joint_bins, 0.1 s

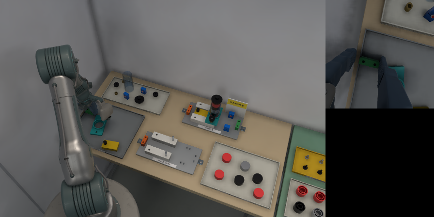R joints -47 45 108 -25 19 -118, 438 388 23, 21 3 -98, 14 -99 0, 58. Torso joints 249. Base. Camera -148 -421 1261, 50 35 -79, 55 -84 -2

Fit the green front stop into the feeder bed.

128 128 128 128 128 129 52 128 128 128 128
